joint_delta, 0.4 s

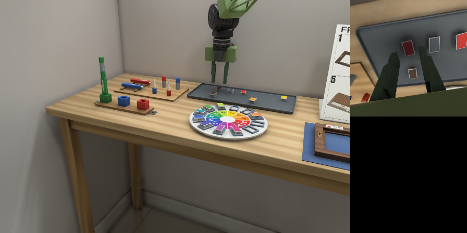R joints -3 62 61 0 58 34, 1101 51 38, 0 0 -100, -52 -85 0, 34. Torso joints 621. Base. Camera 136 429 361, 89 -19 -41, -21 -98 0

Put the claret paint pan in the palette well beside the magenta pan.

R500512502500485505500 B500500500
